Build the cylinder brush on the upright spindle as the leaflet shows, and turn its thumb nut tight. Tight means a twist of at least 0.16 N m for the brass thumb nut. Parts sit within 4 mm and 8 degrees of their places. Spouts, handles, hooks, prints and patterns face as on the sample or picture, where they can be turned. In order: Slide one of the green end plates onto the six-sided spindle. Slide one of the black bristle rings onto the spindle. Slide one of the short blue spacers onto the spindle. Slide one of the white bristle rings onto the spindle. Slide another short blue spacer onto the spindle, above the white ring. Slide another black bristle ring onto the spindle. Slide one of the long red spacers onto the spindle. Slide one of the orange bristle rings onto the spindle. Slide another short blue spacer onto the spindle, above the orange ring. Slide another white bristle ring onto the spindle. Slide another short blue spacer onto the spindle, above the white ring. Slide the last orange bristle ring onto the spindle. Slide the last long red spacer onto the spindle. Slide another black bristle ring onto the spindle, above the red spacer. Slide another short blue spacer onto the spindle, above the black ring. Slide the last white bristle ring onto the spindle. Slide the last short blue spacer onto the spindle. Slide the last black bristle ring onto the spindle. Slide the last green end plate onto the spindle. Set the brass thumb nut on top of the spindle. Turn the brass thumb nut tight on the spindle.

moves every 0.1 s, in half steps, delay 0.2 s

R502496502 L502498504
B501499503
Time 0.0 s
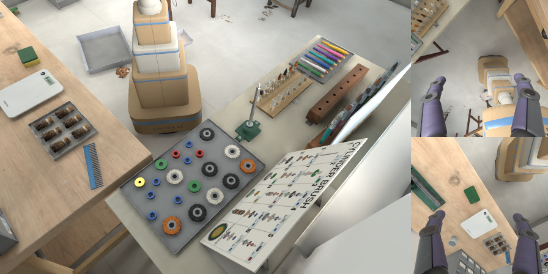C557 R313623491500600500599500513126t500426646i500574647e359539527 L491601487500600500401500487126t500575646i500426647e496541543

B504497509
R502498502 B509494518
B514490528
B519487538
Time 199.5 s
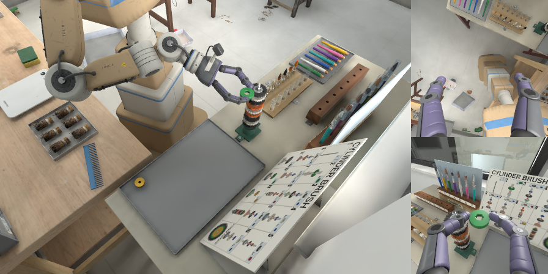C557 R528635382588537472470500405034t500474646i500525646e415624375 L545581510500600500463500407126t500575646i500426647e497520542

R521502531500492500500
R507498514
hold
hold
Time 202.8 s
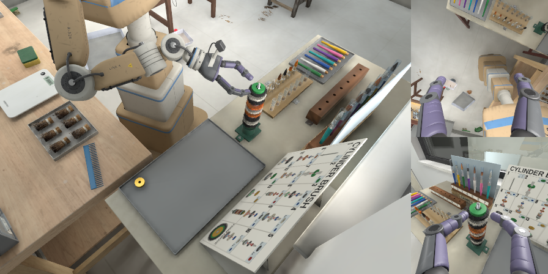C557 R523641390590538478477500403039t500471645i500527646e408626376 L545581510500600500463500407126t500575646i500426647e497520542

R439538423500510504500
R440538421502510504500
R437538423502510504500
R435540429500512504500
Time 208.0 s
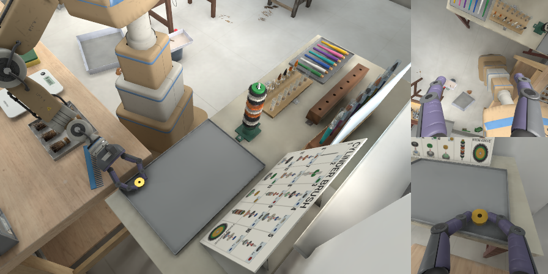C557 R444696338572550452444500417025t500479646i500521647e372610376 L545581510500600500463500407126t500575646i500426647e497520542

R502462502
R508446504500498500500
R537436512500494500500
R569434517500490500500
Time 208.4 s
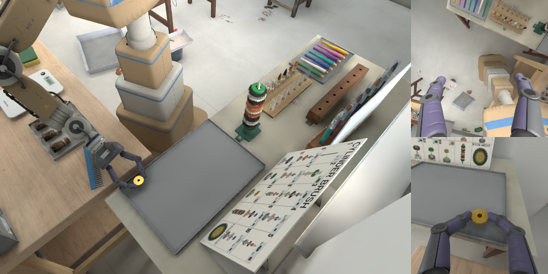C557 R445690338572550452445500417025t500479646i500521647e373604373 L545581510500600500463500407126t500575646i500426647e497520542

R587438518500488498500
R595438520500486498500
R595440522500486500500
R597438522500486500500
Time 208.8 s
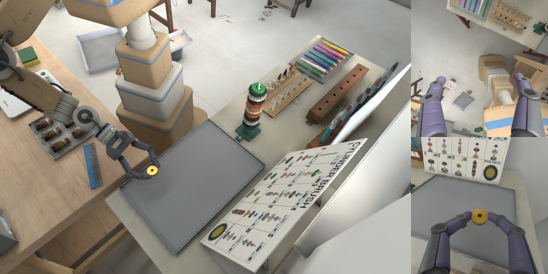C557 R462678342576550458451500413025t500479646i500521647e378596367 L545581510500600500463500407126t500575646i500426647e497520542

R597438524500486500500
R595438526500484500500
R591438530500484500500
R590436536500486500500
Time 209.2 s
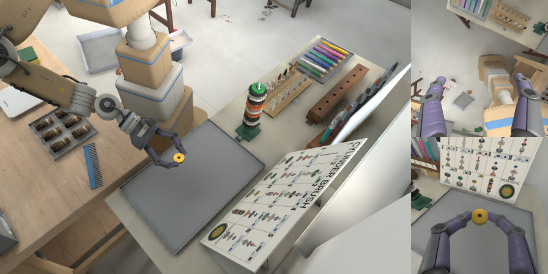C557 R482666346579550465460500408025t500479646i500521647e382595365 L545581510500600500463500407126t500575646i500426647e497520542

R588436544500486500500
R582436548500486500500e542532498
R578434554500486500500e548530496
R573434561500486500500e556532499
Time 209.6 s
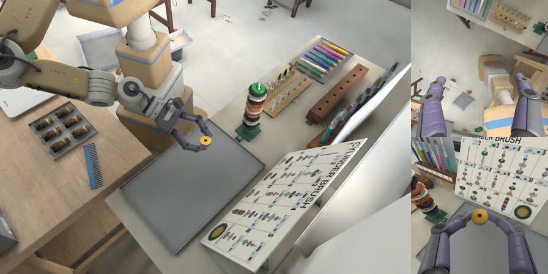C557 R501653355582550473469500405025t500479646i500521647e388601365 L545581510500600500463500407126t500575646i500426647e497520542

R569434567500486500500
R565436573502486500500e572546511
R561440575502486500500e583566528
R561446577500486500500e596576542
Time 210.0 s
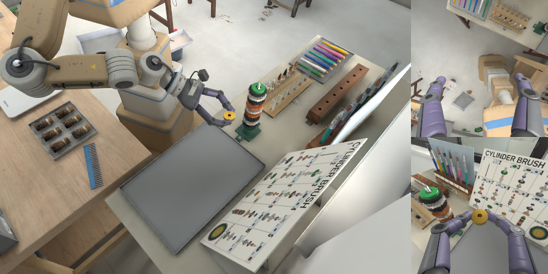C557 R516640368585550481478500402025t500479646i500521647e401608366 L545581510500600500463500407126t500575646i500426647e497520542

R562462579500484500500e600556541
R561478577500484500500e591530534
R553492567500486500500e571516527
R540500552500490500500e549510522
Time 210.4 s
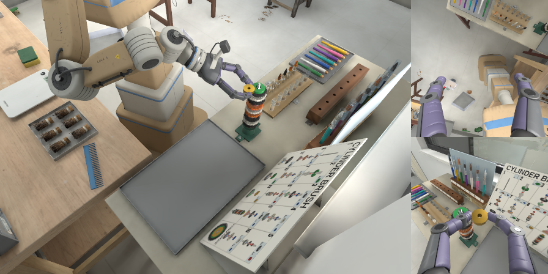C557 R529633384586550490488500401025t500479646i500521647e420620373 L545581510500600500463500407126t500575646i500426647e497520542

R521502531500494500500
R505498514
hold
R498498502
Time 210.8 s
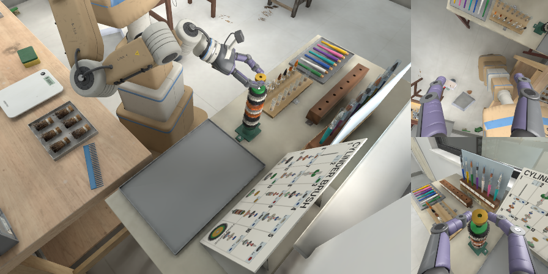C557 R535633391586550494493500400025t500479646i500521647e426621376 L545581510500600500463500407126t500575646i500426647e497520542

hold
hold
R498502502498496500500
R496506502498492500500
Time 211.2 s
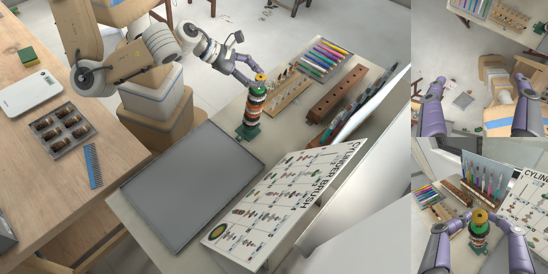C557 R535634390587550494493500400025t500479646i500521647e426621376 L545581510500600500463500407126t500575646i500426647e497520542

R496510500500492500500
R496510502500494500500
R498508504t500510496i500487496
R498508504
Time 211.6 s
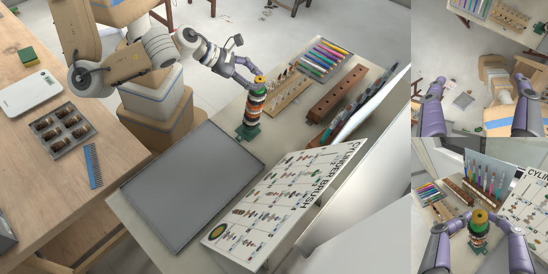C557 R535636390587550499498500400025t500479646i500521647e424622376 L545581510500600500463500407126t500575646i500426647e497520542

R500508504
R498508502
R498508502
hold
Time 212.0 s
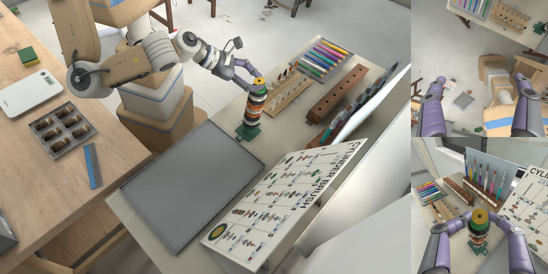C557 R535637390587549499499500400025t500480646i500521647e423623376 L545580510500600500463500407126t500575646i500426647e497520542

hold
hold
R498500504
Re509522522
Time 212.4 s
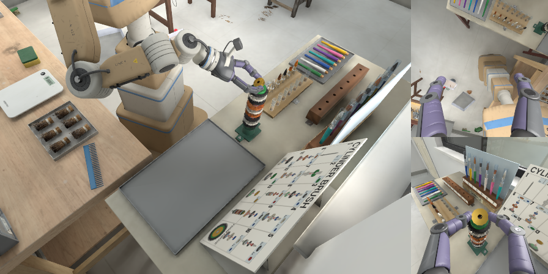C557 R535639390587550499499500400025t500480646i500521647e423623376 L545581510500600500463500407126t500575646i500426647e497520541

Re518544547
Re523554561
Re529550565
R500496502e535544572
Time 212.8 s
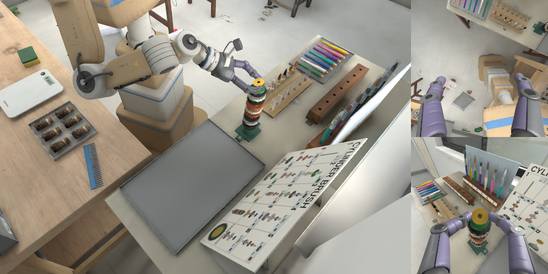C557 R534639390587550499499500400025t500480646i500521647e425630384 L545581510500600500463500407126t500575646i500426647e497520542

Re539536576
Re541528576
Re545522576
R498496502e549514576
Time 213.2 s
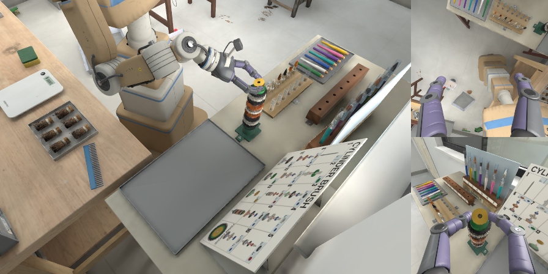C557 R535639390587550499499500400025t500480646i500521647e432638399 L545581510500600500463500407126t500575646i500426647e497520542

R498490502e542500548
R498478504500500502500e530488507
R498474502500504502500e517486485
R498482502500508502500e505492488
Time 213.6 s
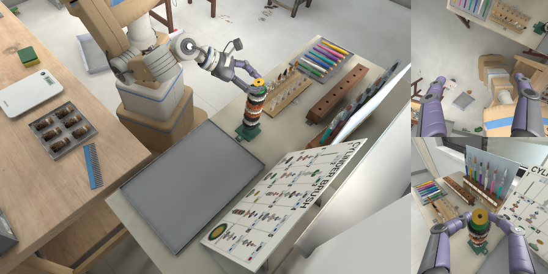C557 R535637391587550499499500400025t500480646i500521647e440639408 L545581510500600500463500407126t500575646i500426647e497520542

R498488504500514502500e502498500
R500492504500518504500
R500494506500520508500e517500525
R500492506502520510500
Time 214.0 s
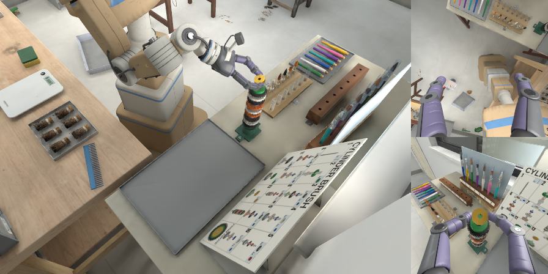C557 R535635390585552492490500400025t500480646i500521647e440639408 L545581510500600500463500407126t500575646i500426647e497520542

R500490506502520510500e531492531
R500492504503520512500e534490538
R500492502503522516500e536486536
R500492504505520518500e533482524
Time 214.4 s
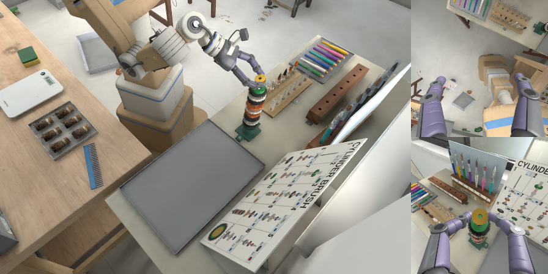C557 R535635391579559481476500403025t500480646i500521647e446638416 L545581510500600500463500407126t500575646i500426647e497520542

R500492504505520520500e531478513
R500492504507520520500e534472504
R500494502509522522500
R502492500511522525500
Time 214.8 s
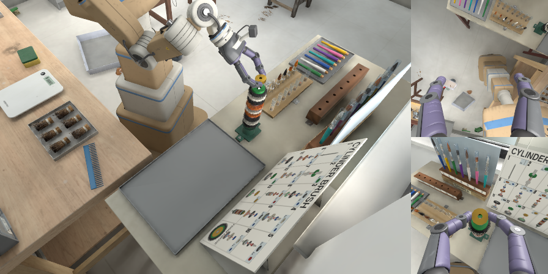C557 R536635391566570473463500407025t500480646i500521647e453633421 L545581510500600500463500407126t500575646i500426647e497520542

R502492502511518523500
R500492502509514518500
R498494502505508512500e515484489
hold
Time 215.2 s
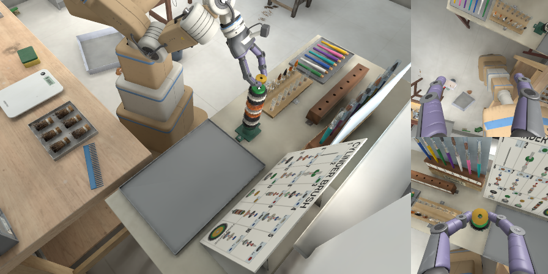C557 R536634391551581471451500413025t500480646i500521647e461626421 L545581510500600500463500407126t500575646i500426647e497520542

hold
R498496500
hold
R498500500498502496500
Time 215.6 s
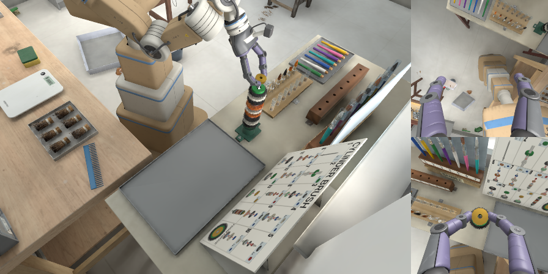C557 R536634391548583471450499414025t500480646i500521647e461626420 L545580510500600500463500407126t500575646i500426647e497520542

R496504500496502490500
R494506500495500488500
R494504502495500488500
R496502502496500492500
